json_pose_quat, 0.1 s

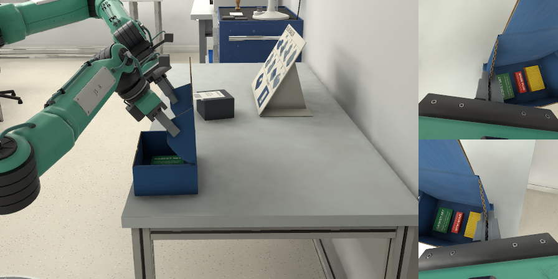R 618 -124 955, 58 20 -79, 34 -94 1, 2. L 620 132 953, 57 -20 -80, -35 -94 -2, 2. Base. Camera 648 -1178 1349, 5 93 -37, 100 -6 -1
{"right": {"position": [0.618, -0.124, 0.955], "rotation": [0.049, -0.932, -0.165, -0.319], "gripper": 0.002}, "left": {"position": [0.620, 0.132, 0.953], "rotation": [0.049, 0.933, -0.171, 0.313], "gripper": 0.002}, "base": [0.000, 0.000, 0.000]}

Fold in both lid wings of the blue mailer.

{"right": {"position": [0.609, -0.109, 0.949], "rotation": [0.015, -0.932, -0.051, -0.360], "gripper": 0.000}, "left": {"position": [0.610, 0.116, 0.946], "rotation": [0.016, 0.934, -0.057, 0.352], "gripper": 0.000}}
